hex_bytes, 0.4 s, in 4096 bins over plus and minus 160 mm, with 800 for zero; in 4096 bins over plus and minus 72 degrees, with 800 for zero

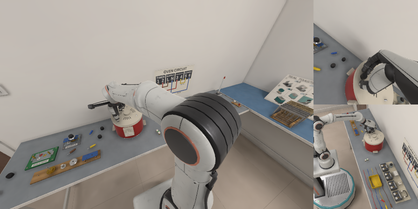R -276 507 517, 0 100 -2, -47 2 88, 32, tips 21 40 177, 34 93 178, 9 94 178, -14 57 94, -30 55 85. Camera 682, 0 61 79, 100 0 0

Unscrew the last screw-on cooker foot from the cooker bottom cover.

80C8098027F9807B0AC33800800800800800800800800800800800800800800800
